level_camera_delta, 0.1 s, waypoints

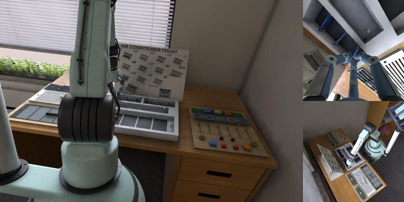R -158 502 828, 8 100 5, -98 9 -18, 2, tips 0 -11 147, 6 4 146, -6 4 146. Base. Camera 562, 4 54 84, 100 -7 0

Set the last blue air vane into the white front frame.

R500506500499523499498t500507497i492494495m508494494 B500500500
